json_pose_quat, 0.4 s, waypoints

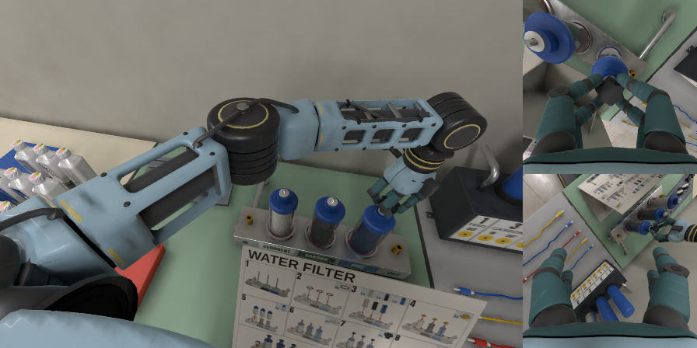R 375 -437 1254, 12 47 -88, 34 81 48, 112, tips 19 -66 131, 19 66 131, -19 66 131, -19 -66 131. L 506 -101 1059, 0 0 -100, 69 -72 0, 17, tips 19 16 130, 19 -17 130, -19 -16 130, -19 16 130. Base. Head 25 50. Camera 124 28 1507, 58 27 -76, 42 -91 0
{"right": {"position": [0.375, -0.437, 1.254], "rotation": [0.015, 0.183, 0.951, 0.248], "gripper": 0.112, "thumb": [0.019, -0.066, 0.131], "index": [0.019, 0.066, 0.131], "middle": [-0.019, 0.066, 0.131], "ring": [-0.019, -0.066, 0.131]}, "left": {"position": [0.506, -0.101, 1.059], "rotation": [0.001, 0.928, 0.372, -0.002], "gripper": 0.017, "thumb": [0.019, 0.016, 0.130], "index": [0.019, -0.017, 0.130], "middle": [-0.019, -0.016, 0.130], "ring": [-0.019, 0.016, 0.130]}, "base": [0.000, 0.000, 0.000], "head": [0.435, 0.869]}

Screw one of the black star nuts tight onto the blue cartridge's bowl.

{"right": {"position": [0.375, -0.436, 1.254]}, "left": {"position": [0.506, -0.100, 1.061], "rotation": [0.001, 0.928, 0.373, -0.002], "gripper": 0.035, "thumb": [0.018, 0.027, 0.131], "index": [0.019, -0.026, 0.131], "middle": [-0.019, -0.026, 0.131], "ring": [-0.019, 0.026, 0.131]}, "head": [0.432, 0.870]}
